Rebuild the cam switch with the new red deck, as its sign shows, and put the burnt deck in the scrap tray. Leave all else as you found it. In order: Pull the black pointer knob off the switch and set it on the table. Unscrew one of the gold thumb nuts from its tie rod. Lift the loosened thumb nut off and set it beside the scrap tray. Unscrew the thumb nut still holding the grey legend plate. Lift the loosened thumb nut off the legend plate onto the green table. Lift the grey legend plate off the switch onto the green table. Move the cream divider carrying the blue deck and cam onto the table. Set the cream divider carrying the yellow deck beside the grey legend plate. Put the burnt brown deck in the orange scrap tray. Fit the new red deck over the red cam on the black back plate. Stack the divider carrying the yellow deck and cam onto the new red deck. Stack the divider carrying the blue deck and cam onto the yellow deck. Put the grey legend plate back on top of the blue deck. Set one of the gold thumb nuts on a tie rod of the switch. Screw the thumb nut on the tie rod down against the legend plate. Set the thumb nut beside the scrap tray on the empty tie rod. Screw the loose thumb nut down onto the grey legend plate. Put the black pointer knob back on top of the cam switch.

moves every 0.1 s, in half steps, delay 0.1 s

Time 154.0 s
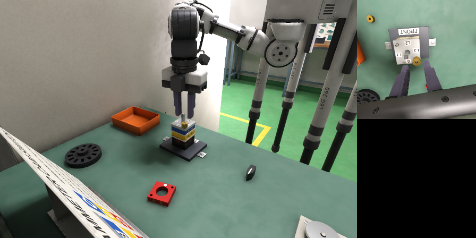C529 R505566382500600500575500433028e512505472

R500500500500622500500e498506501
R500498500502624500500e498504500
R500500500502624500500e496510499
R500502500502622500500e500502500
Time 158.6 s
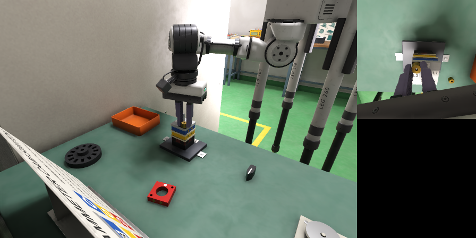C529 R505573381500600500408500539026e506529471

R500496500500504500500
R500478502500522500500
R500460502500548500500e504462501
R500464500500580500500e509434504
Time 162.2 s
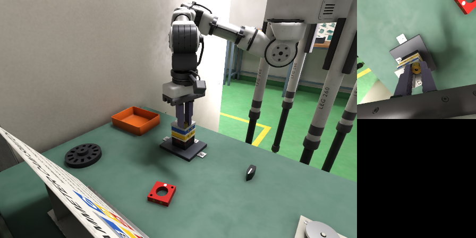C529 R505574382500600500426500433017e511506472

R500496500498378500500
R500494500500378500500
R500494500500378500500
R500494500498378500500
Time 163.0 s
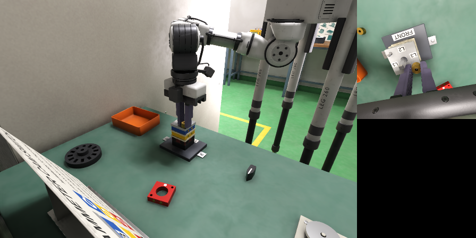C529 R505574382500600501582500442017e508518472

R500494500498378500500
R500494500498378500500
R500494500499378498500e497524497
R500494500500378498500
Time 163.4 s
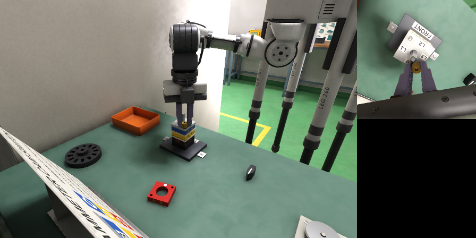C529 R505574382500600500596500527017e507522472

R500494500500376500500
R500494500498376500500
R500494500498378500500
R500494500500378500500
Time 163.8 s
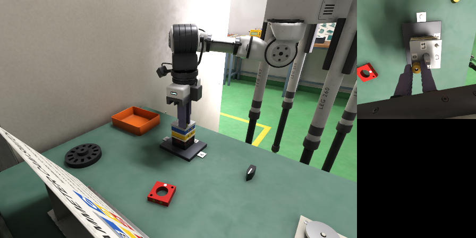C529 R505574382500600500538500593017e507527472

R500494500500378500500
R500494500500378500500e501484502
R500494500500378500500
R500494500500378498500
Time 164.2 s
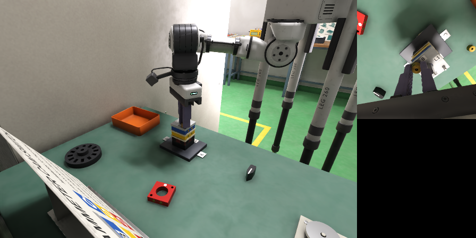C529 R505574382500600500442500582017e507527472

R500494500500386498500
R500494500498426500500
hold
R500494500500496500500
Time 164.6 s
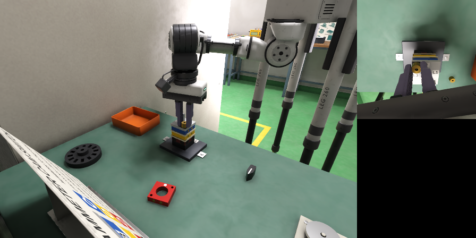C529 R505574382500600500408500539017e507528471

hold
R500496500500500500511
hold
hold
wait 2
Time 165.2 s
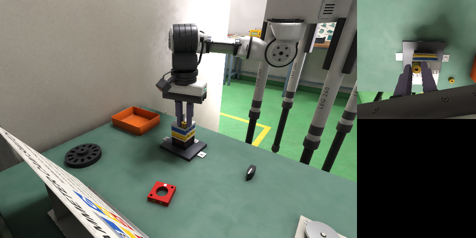C529 R505573381500600500408500539025e507528471

hold
R500496500500504500500
R500478500500522500500
R500460502500546500500
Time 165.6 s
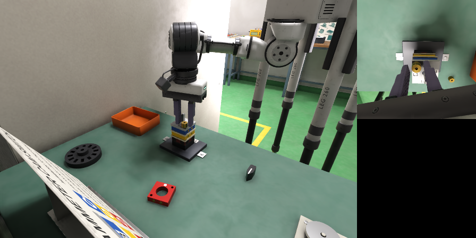C529 R505571381500600500411500545028e507527471

R501466502500580500500
R500480500500606500500
R500494500500618500500
R500498500502622500500
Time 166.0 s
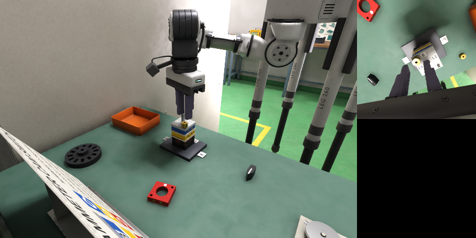C529 R505566382500600500451500587028e507522472

R500500500502624500500
R500500500500622500500
R500500500500622500500
R500500500500622500500
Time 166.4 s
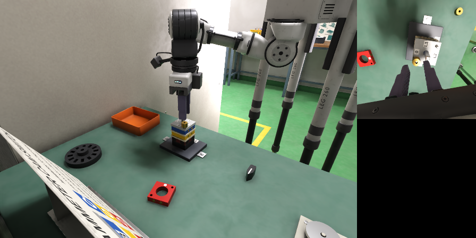C529 R505566382500600500548499588028e509515472

R500500500500622502500
R500500500500622502500
R500500500502622500500
R500498500500622500500
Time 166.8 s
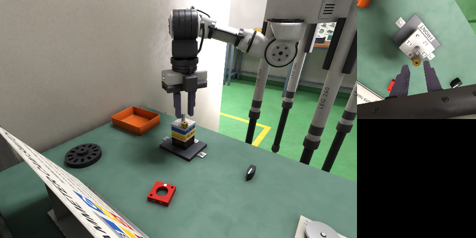C529 R505566382500600500599500517028e510509472

R500500500500622500500
R500500500500624500500e503492503
R500500500502624500500e500498500
R500500500502622500500e498508501
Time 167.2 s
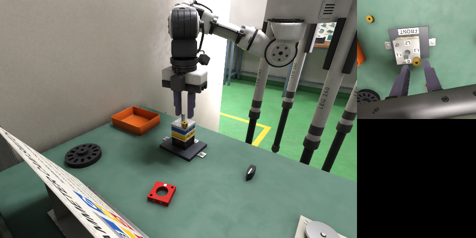C529 R505566382500600500581500442028e512505472

R500500500501622502500e500500500
R500500500500622502500e502494499
R500500500500622500500e500500500
R500500500500622500500
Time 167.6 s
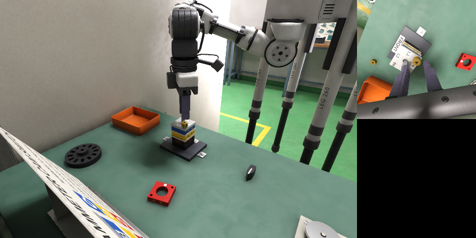C529 R505566382500600500505500400028e512505472

R500506500502622500500e498504500
R500514500502618500500e496510499
R500532500500600500500e496510499
R500544500500576500473e499504498
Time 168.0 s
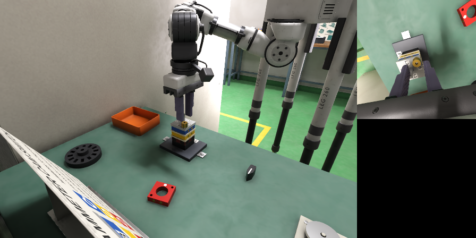C529 R505568382500600500427500432028e511506472

R502532500500542500500e499504498
hold
R500500500500502500500
hold
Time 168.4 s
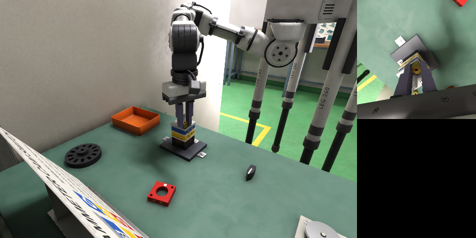C529 R505574382500600500412500453017e511506472

hold
R500498500500492500500
R500498500500450500500
R500496500500404500500
R500496500500382500500
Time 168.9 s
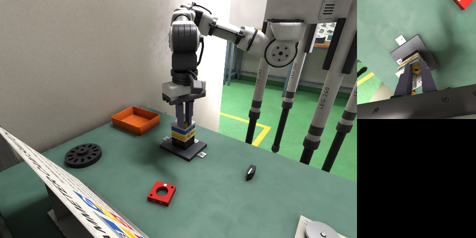C529 R505574382500600500426500433017e510509472

R500494500498378500500
R500494500498378500500
R500492500500378500500e492534500
R500492500500378500500e492532498
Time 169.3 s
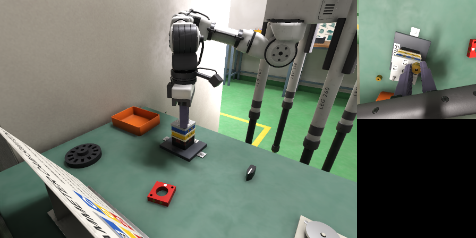C529 R505574382500600500506500400017e509515472

R500492500499378498500
R500492500499378498500
R500494500498378500500
R500494500498378500500
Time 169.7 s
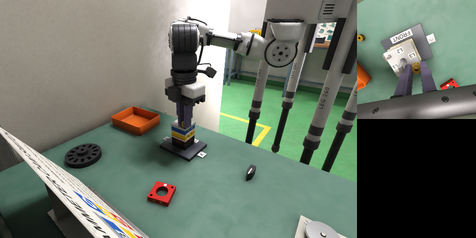C529 R505574382500600500582500442017e508520472

R500494500498378500500
R500494500498378500500
R500494500498378500500
R500494500500378500500
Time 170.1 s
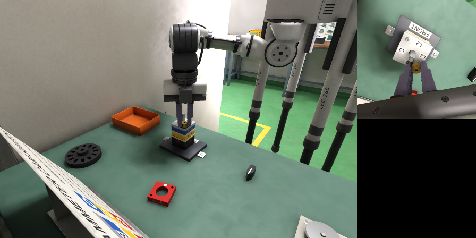C529 R505574382500600500596500528017e507524472

R500494500500378500500e497520495
R500494500500376498500
R500494500500376498500
R500494500499378498500
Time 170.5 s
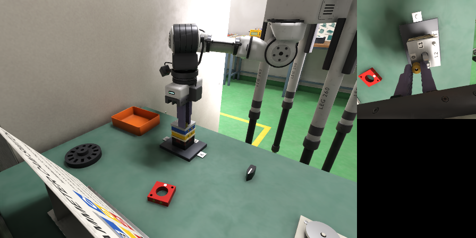C529 R505574382500600500538500593017e507528471

R500494500499378498500e501486502
R500494500500378500500
R500494500500378500500
R500494500500378500500
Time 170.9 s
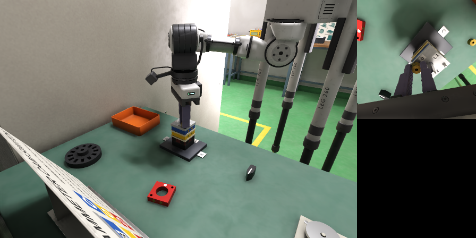C529 R505574382500600500452500587017e507528471

R500494500498386500500
R500494500498426500500
hold
R500494500500496500500
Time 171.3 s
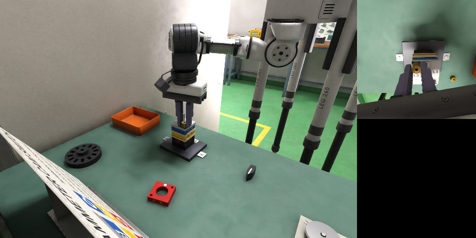C529 R505574382500600500408500539016e507529471

hold
R500494500500500500511
hold
hold
hold
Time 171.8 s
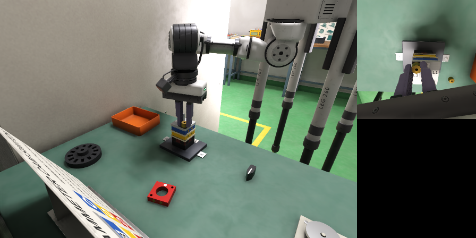C529 R505573381500600500408500539024e507529471

R500498500500504500500
R500482500500522500500
R500462502500546500500
R501466502500580500500
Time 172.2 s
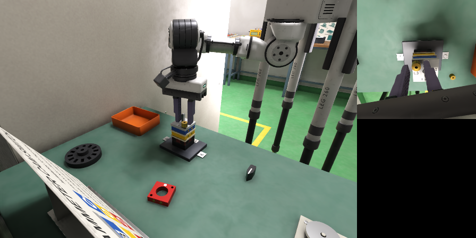C529 R505569382500600500416500554027e507526471

R500482500500608500500
R500494500500620500500
R500498500502622500500
R500498500500622500500
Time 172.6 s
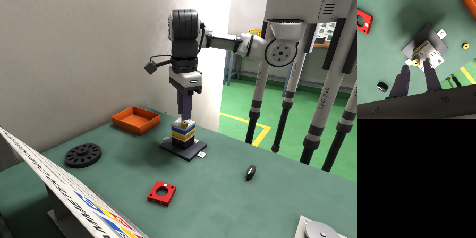C529 R505566382500600500483500599027e508521472

R500500500500622500500
R500500500500622500500
R500500500500622500500
R500500500500622500500
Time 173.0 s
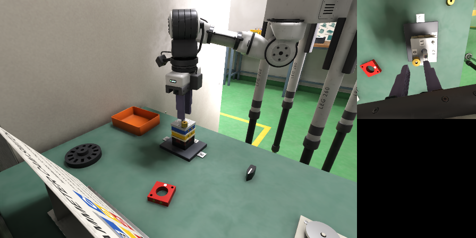C529 R505566382500600500558500581027e508517472

R500500500502622500500
R500500500502622500500
R500500500500622502500
R500500500500622502500
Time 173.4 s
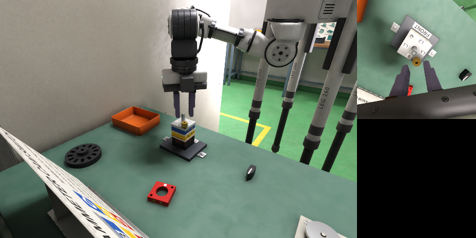C529 R505566381500600500600500505027e510510472

R500498500500622500500e506480499
R500498500500622500500e502494499
R500500500500622500500
R500500500502622500500e500502502
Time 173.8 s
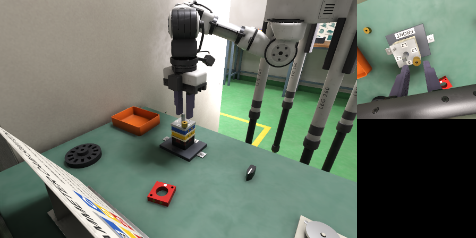C529 R505566382500600500566500425027e511506472

R500500500502622500500
R500502500500622500500e498508500
R500500500501622502500e498504500
R502506500502622500500e500498498
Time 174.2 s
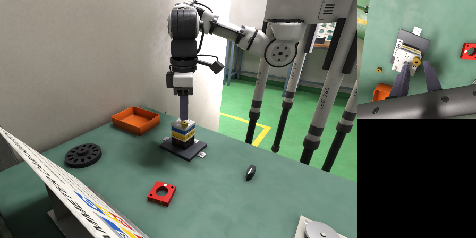C529 R505566382500600500483500401027e512505472

R500516500500620500500e497508497
R500532500500600500500e494518501
R500540500500576500473e496512499
R500530500500542500500e499504498
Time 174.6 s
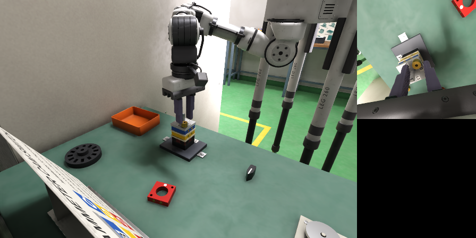C529 R505572382500600500415500447027e511507472

R500510500e500502500
R500500500500502500500
hold
hold
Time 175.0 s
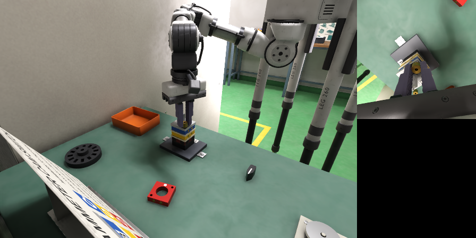C529 R505574382500600500412500453017e511508472

R500500500500492500500
R500498500500450500500
R500498500500404500500
R500496500500382500500
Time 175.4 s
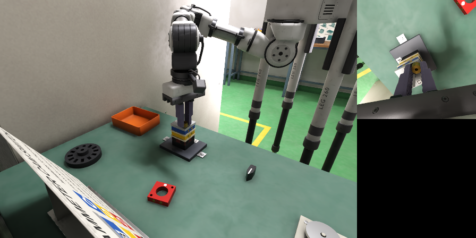C529 R505574382500600500426500433017e511508472

R500496500500378500500
R500494500498378500500
R500494500499378498500e493532504
R500494500500378500500
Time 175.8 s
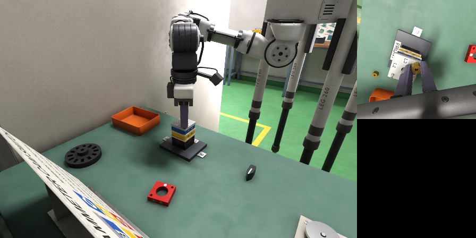C529 R505573382500600500517500401017e509516472

R500494500500378500500
R500494500498378500500
R500494500498378500500
R500494500500378500500
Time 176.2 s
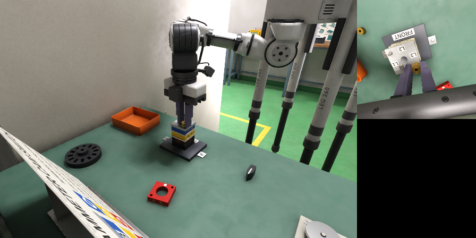C529 R505573381500600500587500452017e508521472

R500494500500378500500e496524499
R500494500499378498500
R500494502499378498500
R500494502500378500500
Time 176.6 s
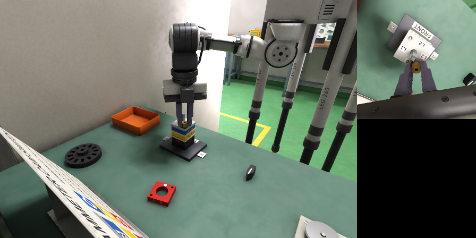C529 R505573381500600500596500528017e507524472

R500494500500378500500
R500494500500376500500
R500494500500376500500
R500494500500378498500e500494500
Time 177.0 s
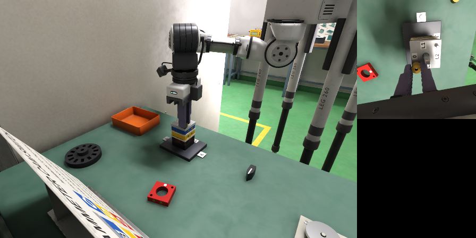C529 R505573381500600500538500593017e507527472

R500494500499378498500e502482500
R500494500499378498500
R500494500500378500500
R500494500500378500500
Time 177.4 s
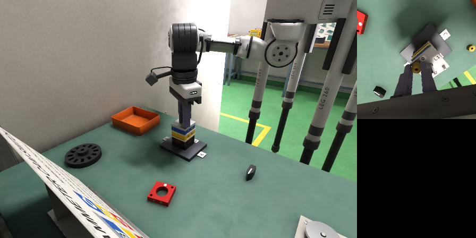C529 R505573382500600500442500581017e507527471

R500494500498386500500
R500496500498428500500
R500496500500472500500
hold
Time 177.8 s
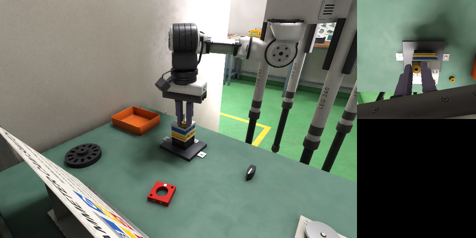C529 R505573382500600500408500540017e507529471

hold
R500496500500500500510
hold
hold
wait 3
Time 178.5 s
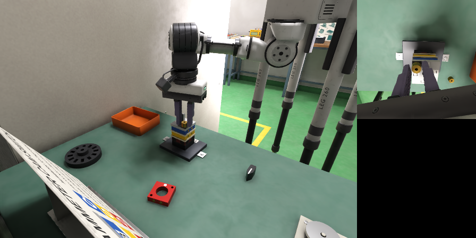C529 R505573381500600500408500539027e507529471

R500498500500504500500
R500480500500522500500
R500462500500546500500e505452503
R500466500500580500500e509436504
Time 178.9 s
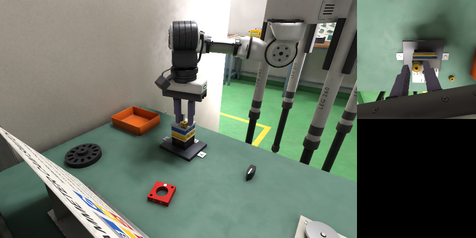C529 R505571381500600500411500545027e507528471

R500480502500608500500e509448504
R500494500500620500500
R500498500500622500500
R502500500502622500500
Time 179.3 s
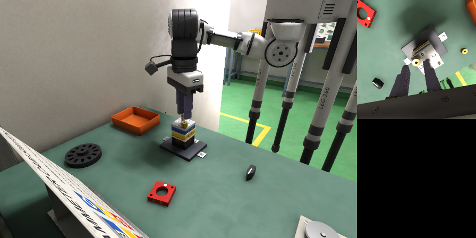C529 R505566381500600500472500596027e509515472

R500500500502622500500
R500500500500622502500e504486501
R500500502500622502500
R500500500500622500500
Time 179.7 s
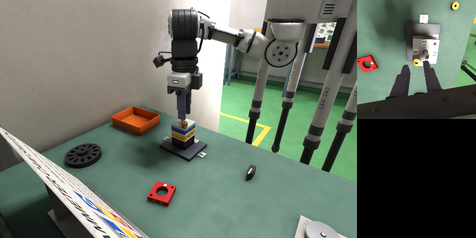C529 R505566382500600500558500582027e510511472

R500500500500622500500
R500500500500622500500
R500500500500622500500e508476500
R500500500502622500500e500498498
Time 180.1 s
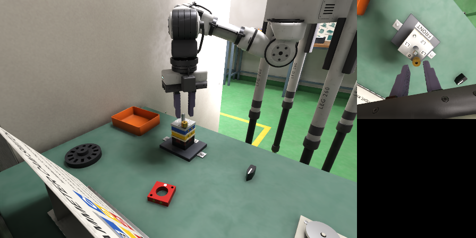C529 R505566382500600500600500506027e512505472

R500500500502622500500e498508501
R500500500500622502500e502496500
R500500500500622502500e500504502
R500498500502622500500
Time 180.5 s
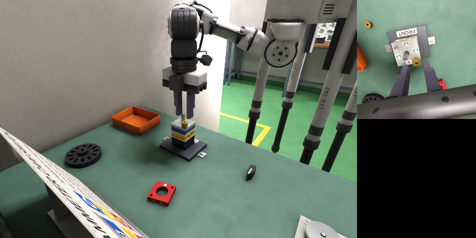C529 R505566382500600500567500425027e512505472

R500500500502622500500e499500498
R500500500502624500500e498502500
R500502500500624500500e500502500
R500506500500622502500e498508500
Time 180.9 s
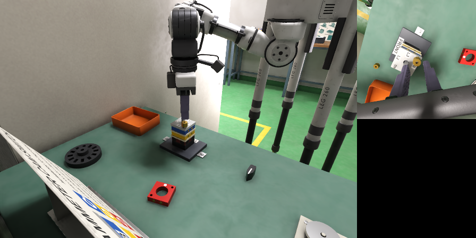C529 R505566382500600500494500400027e511505472

R500514500500618502500
R500530500500600500500
R500540500500576500473
R500530500500542500500
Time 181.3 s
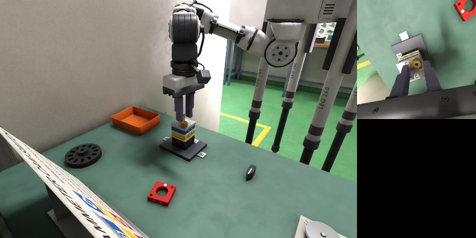C529 R505570382500600500422500438027e512505472

hold
hold
R500500500500492500500
R500498500500450500500e494520501
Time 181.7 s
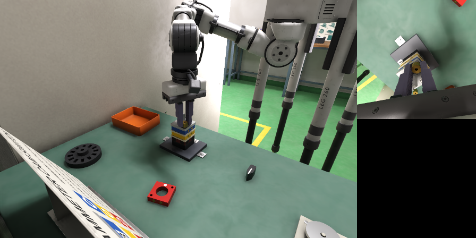C529 R505573382500600500412500453017e512505472

R500498500500404498500
R500496500500382498500
R502496500500378500500
R502494500500378500500
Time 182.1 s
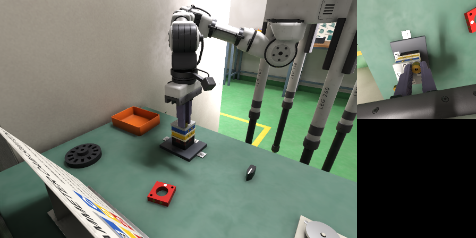C529 R505573382500600500452500413017e510510472

R502494500500378498500
R502494500500378498500
R502494500499378498500e494530501
R502494500499378498500
